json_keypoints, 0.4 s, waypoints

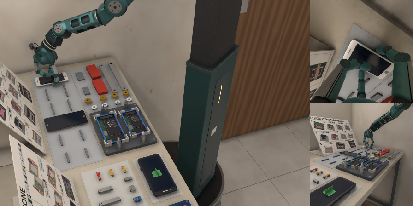R 510 323 19, 7 10 -99, -53 -84 -12, 63, tips 0 15 129, 44 26 152, -45 26 153. Base. Camera -661 1200 1030, 43 -64 -63, -82 -58 3
{"arm": {"points": [501.9, 310.2, 138.2, 531.8, 357.2, 24.1, 488.0, 288.0, 14.0], "thumb": [0.0, 15.3, 128.6], "index": [44.4, 25.6, 152.3], "middle": [-45.1, 26.1, 152.5]}, "base": [0.0, 0.0, 0.000]}

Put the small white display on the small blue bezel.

{"arm": {"points": [501.3, 309.9, 136.5, 530.2, 355.1, 22.2, 488.6, 289.4, 12.6], "thumb": [0.0, 14.4, 127.3], "index": [38.4, 22.6, 152.3], "middle": [-44.4, 25.7, 152.9]}, "base": [0.3, 0.0, 0.000]}
